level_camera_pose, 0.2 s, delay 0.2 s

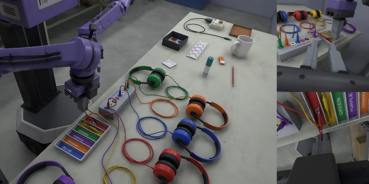R -132 522 505, -8 100 6, -60 0 -80, 1. L -121 483 667, 27 14 -95, -96 1 -27, 24. Camera 1327, 6 66 75, 100 -9 0
R467630376492600506440500420001 L470621417527514405404501473024

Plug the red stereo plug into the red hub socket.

R474609380478597512451500413000 L473620414525514404403501475024
